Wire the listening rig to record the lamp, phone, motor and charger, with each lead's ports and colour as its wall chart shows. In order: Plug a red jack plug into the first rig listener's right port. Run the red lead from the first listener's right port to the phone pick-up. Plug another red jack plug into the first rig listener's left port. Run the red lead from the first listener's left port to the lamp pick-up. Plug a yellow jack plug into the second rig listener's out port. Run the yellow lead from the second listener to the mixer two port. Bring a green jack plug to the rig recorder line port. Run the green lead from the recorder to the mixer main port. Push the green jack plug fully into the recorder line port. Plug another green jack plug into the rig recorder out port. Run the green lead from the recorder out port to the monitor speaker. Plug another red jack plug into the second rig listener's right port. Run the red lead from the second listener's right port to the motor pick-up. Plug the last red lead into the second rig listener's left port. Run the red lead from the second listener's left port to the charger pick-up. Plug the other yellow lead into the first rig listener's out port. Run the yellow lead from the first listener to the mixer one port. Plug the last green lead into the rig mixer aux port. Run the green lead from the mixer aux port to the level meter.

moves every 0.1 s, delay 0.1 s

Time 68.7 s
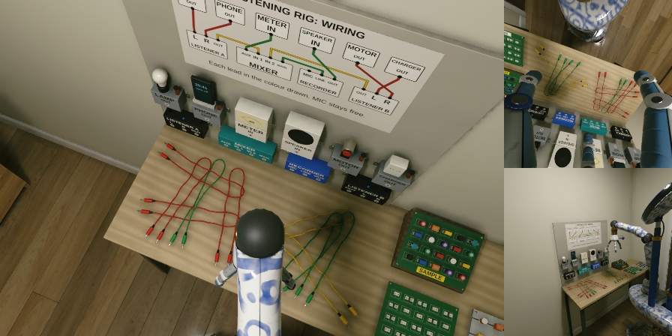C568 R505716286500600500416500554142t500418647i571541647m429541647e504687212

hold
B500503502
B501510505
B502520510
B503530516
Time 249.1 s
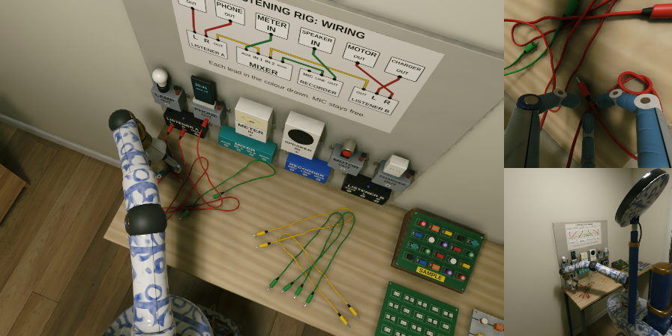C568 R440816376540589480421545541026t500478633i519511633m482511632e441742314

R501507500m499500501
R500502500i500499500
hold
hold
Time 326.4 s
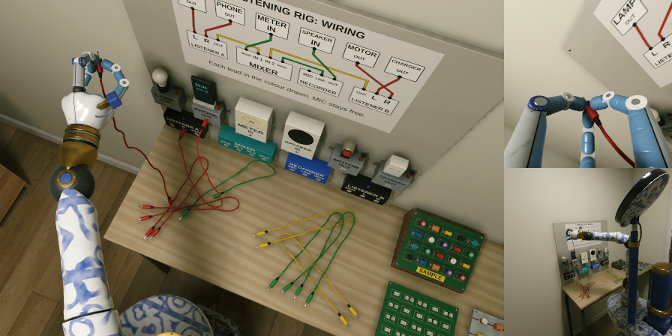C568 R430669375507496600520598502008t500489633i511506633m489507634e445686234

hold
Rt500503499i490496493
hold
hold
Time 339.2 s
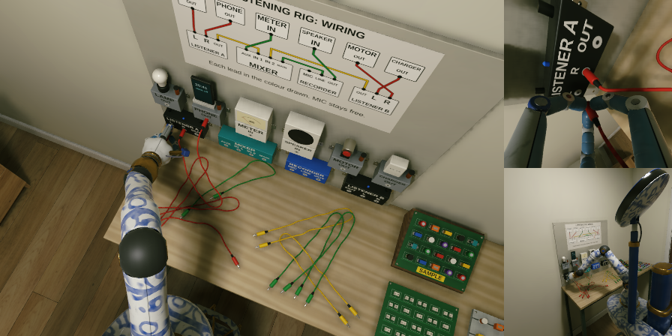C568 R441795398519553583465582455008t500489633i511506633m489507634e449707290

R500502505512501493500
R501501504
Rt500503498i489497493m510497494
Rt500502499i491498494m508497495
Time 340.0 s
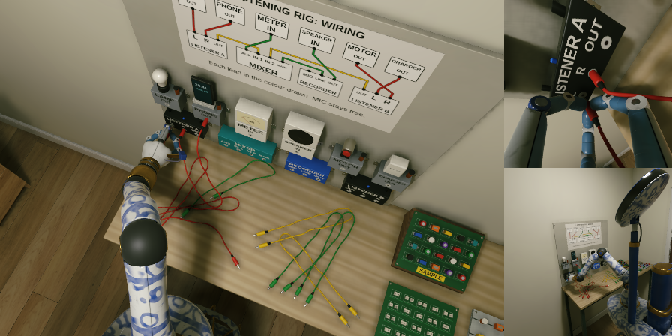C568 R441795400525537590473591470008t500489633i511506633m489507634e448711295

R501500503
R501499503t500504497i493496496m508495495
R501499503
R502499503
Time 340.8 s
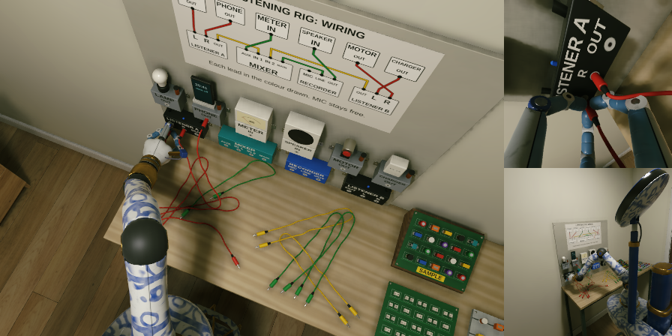C568 R442795402525537590473591470008t500489633i511505633m489506634e448712295

Ri492497495
R500500500501501499500t500505496i491496494m509495494
R500499500504501497500
R501499500506502496500t500504497i492497495m508496495
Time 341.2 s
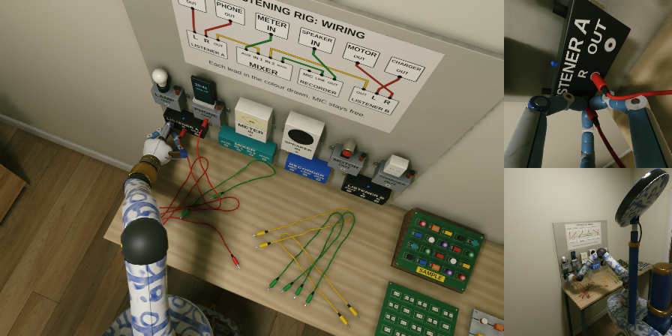C568 R442795402526536590473592470007t500489633i511505633m489506633e448712296

R501500500509503494500i493497496
R500500500511504492500
R500501500511504491500i492497496
R500501500511503491500
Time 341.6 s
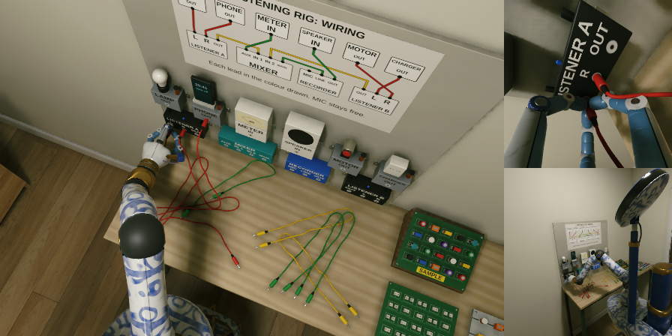C568 R442795402532523592481597483007t500490633i511505633m489505633e445717300

R501501501508503494500
R501500501505502496500
R501499501
R501500502t500504497i492497495
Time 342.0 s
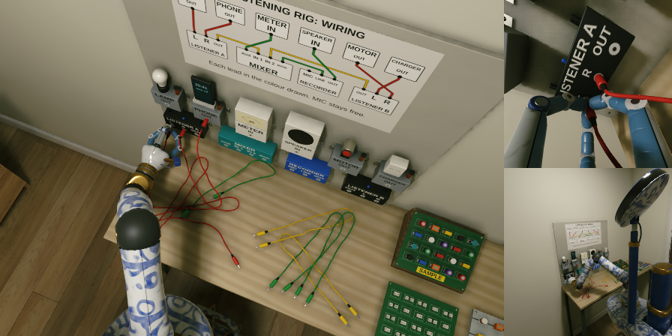C568 R442795402537509593490599495007t500490633i511504633m489505633e442722304

Rt500505497i491497495m509495495
R502500502
hold
R502499502
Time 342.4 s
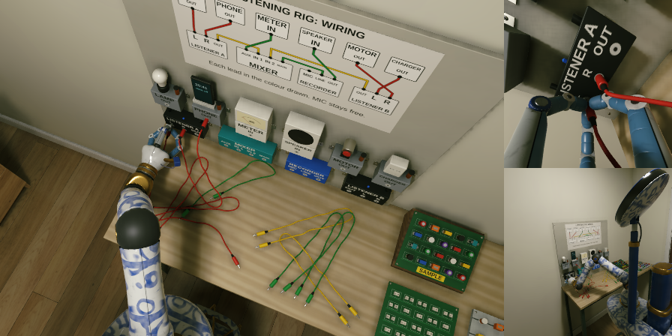C568 R442795403537508593491599495006t500490633i511504633m489505633e441723304

hold
hold
R500499501496499502500t500503497i492497495m508496495
R500498500491498503500i492497496m508496496
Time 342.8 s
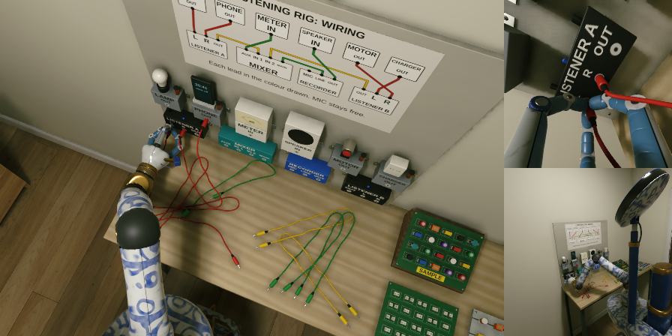C568 R442795403537508593491599495006t500490633i511505633m489506633e442723304

R500497500489498504500
R500497501490499504500t500504497i491497495m509496495
R501498502494499503500t500505496
R501498503m510495494
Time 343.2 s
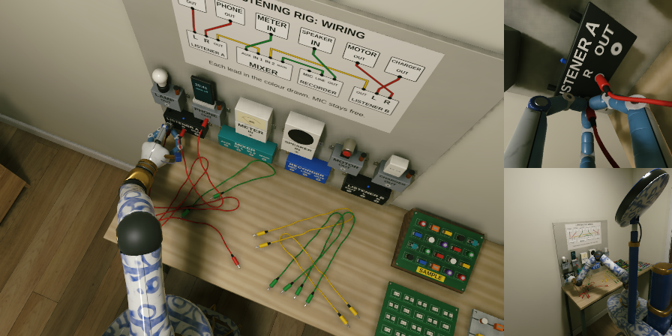C568 R442795403534522591486597482007t500490633i511504633m489505633e444717300

R501499503
R501500503i490496495
R502500503t500506496i490496494m511495493
hold
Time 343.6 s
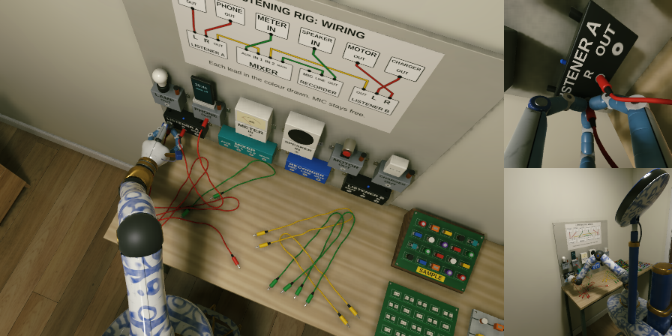C568 R442795403534524591485597480006t500490632i511505632m489505633e444717300

hold
R501500502
Rt500505496
Rm510495494
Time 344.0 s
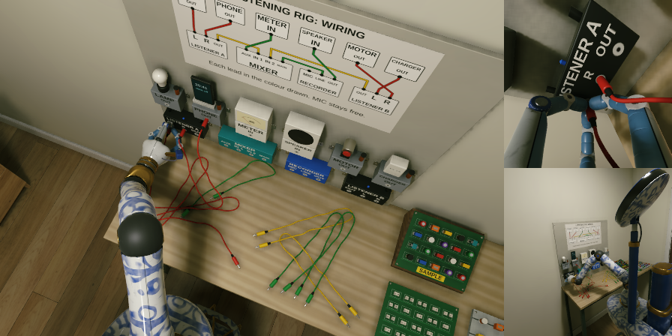C568 R442795404534524591485597480006t500490632i511504632m489505633e445717300

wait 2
R500499501t500504497i491497495m509496495
Rt500499498i497500497m504499497
Rt500494500i502503499m497502499
Rt500492501i504504501m495504500
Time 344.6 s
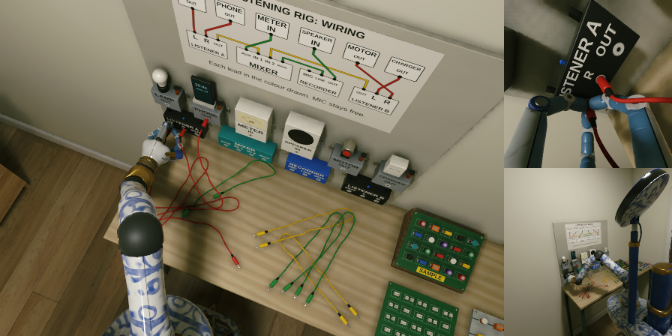C568 R442795404534524591485597480007t500490632i511505632m489505633e445717300

R501500500i504504501m495504500
Ri504503501
Rt500499500i503503501
Ri503502500m500500501
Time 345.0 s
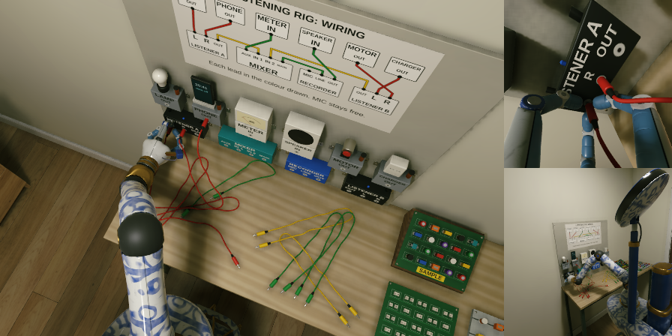C568 R442794404534524591485597480020t500482633i515509633m484509632e445717300

R499500499i502501500
R499501499i501500500m501499500
hold
Ri500499500
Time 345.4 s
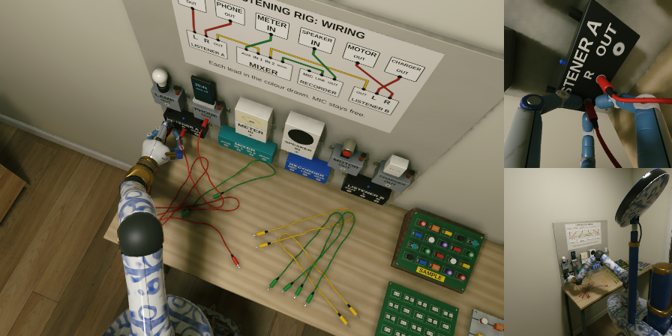C568 R442795404534524591485597480022t500482633i517511633m484509633e445717300

Ri499499500
hold
R500499500500500499500i499499500
R500500498502501497500
R499501496505501495500i499499500
R499501496506501495500
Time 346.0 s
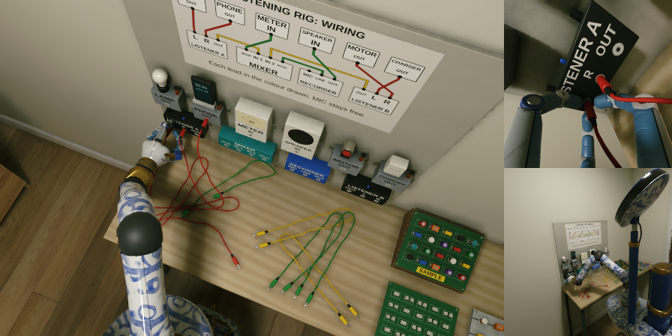C568 R442795403535521591488598482020t500482633i516509633m485509633e444718300

R499501496506501495500
R498502496506501494500
R498501496506501495500
hold
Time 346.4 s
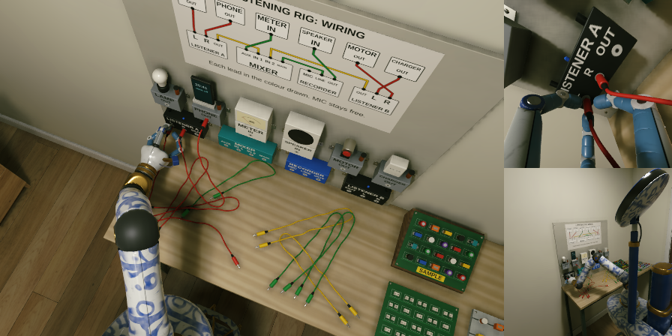C568 R441795402537510592496599491020t500482633i515509633m485509633e441721303

R500500499501500499500
R501500500
hold
hold
hold
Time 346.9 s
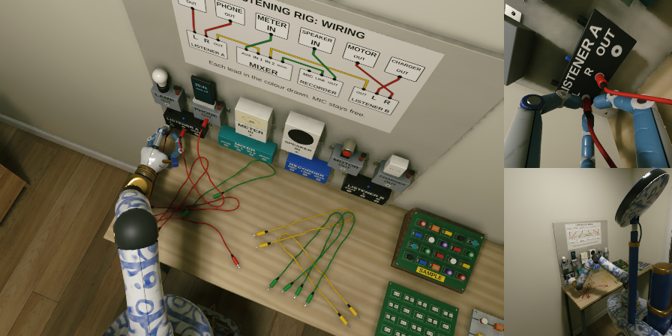C568 R442795401538508592497600493020t500482633i515509633m485509633e440723304

R499500501t500501500
R499501502t500503500i497499500m502499500
R499501502t500505500i496498500m504498500
Rt500505500i496498500m504498500
Rt500505500i496497500m504497500
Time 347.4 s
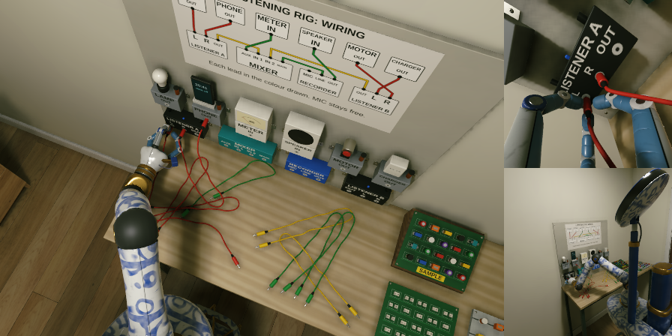C568 R441795402538508592497600493015t500485633i514508633m486508633e440723304

Rt500500499i499499499m501499499
Rt500507495i490494493m509494493
Rt500514489i482489484m517490485
Rt500519486i477487478m521488480
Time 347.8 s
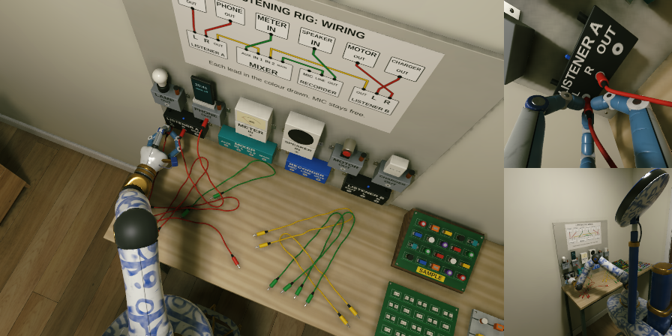C568 R441795402538508592497600493009t500487632i511506632m490505631e440723304

Rm520489481
R501501503i479487479
R503501507i479487480m520489482
R504501510t500517487i480487481m519489483
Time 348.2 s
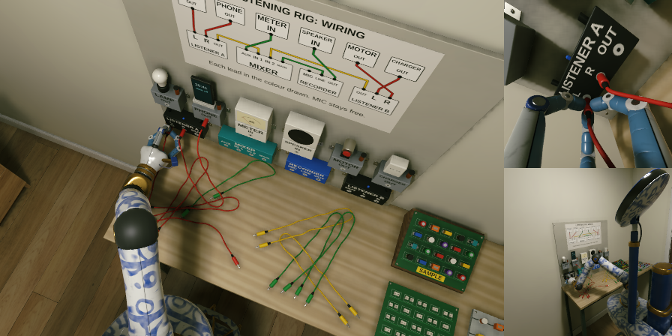C568 R441795402538507592497600493007t500488632i510506632m491505631e440723304

R505501512
Rt500516488i480488482m519489484
hold
R501501503t500517487i479487480m520489482
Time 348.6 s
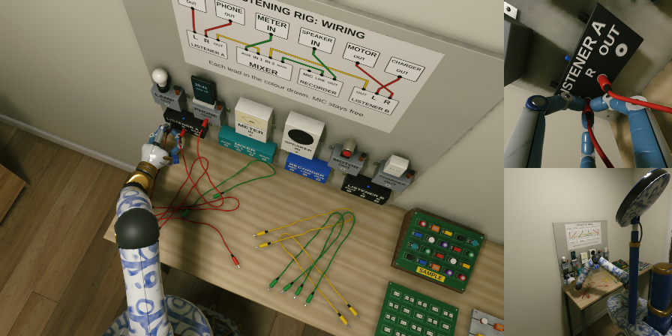C568 R442795404538507592497600493007t500488632i510506632m491505630e441724305

R500501499
R500501498
R500501499
Rt500516488i480488482m519490484
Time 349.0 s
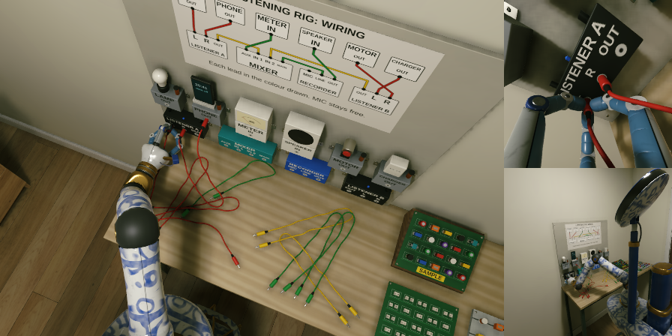C568 R442795404538507592497600493007t500488632i510506632m491505631e441724305

hold
Rt500512492i485491488m514492489
Rt500504497i494497496m505497496
Rt500499500i500501500m500501500
Ri501501500m499501500
Rt500498500i502501500m498501500
Rt500498499i502501499m498501499
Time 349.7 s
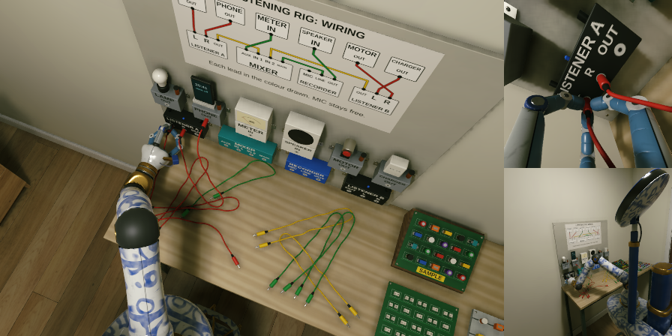C568 R442795403538508592497600493010t500485633i511507633m489505631e441724305

Rt500495500i505502500m496503500
R500500500t500496500m496503501
Rt500498500
Rm498502501
hold
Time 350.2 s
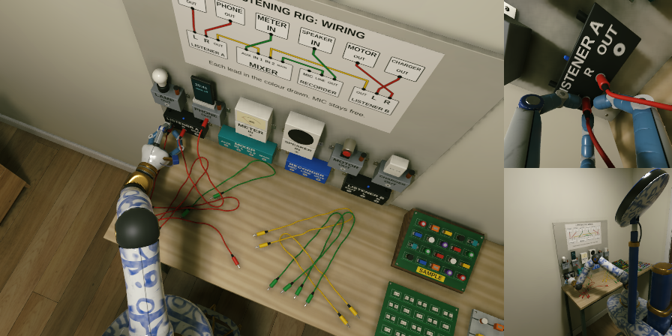C568 R442795403538508592497600493020t500481633i515509633m485508632e441724305

hold
R499499498t500501500m500500501
R498499496t500503500i498498500m502499500
Rt500505500i496497500m504497500
Rt500505500i496497500m504497500
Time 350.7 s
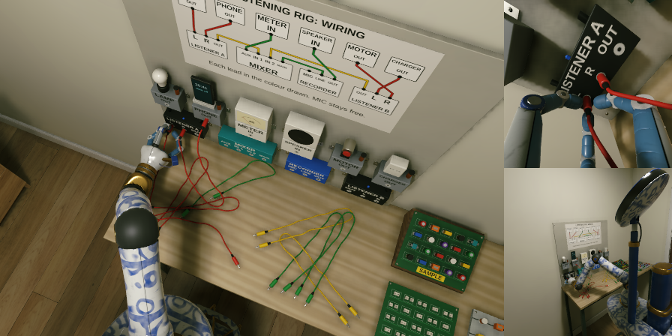C568 R441795402537508592497600493018t500483633i515508633m486509633e441723304

Rt500504500i495498500m504497500
Rt500499500i498499500m502499500
Rt500507495i490495493m509495493
Rt500514490i482490484m517491485
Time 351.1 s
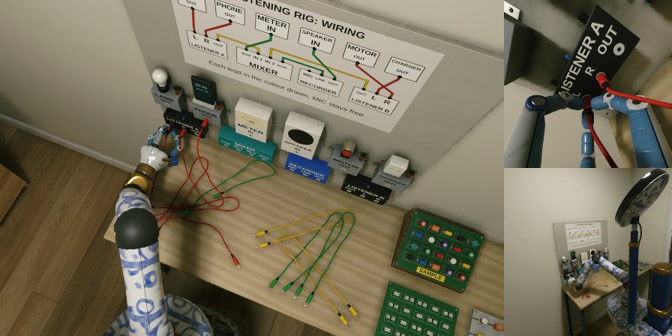C568 R441795402538508592497600493010t500486633i511507633m490506632e441723304

Rt500518486i477487477m521488479
Rt500516488i480488481m518490483
R501500503t500518487i479487479m520488481
R502500506
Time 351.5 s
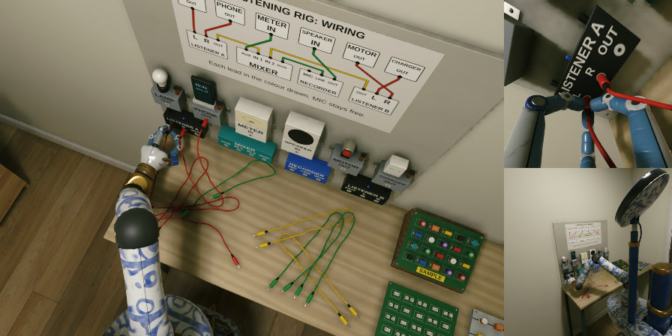C568 R441795403538507592497600493007t500488632i510506632m491505631e441723304

R504500509e498503502
R505501512t500517488
R505500512
R504500511
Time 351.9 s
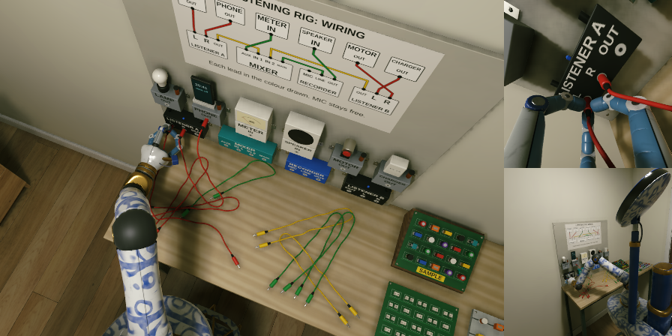C568 R441795403537507592497600493007t500488631i510507631m491505630e440724304

R503500506
R501500502
R501500502
hold
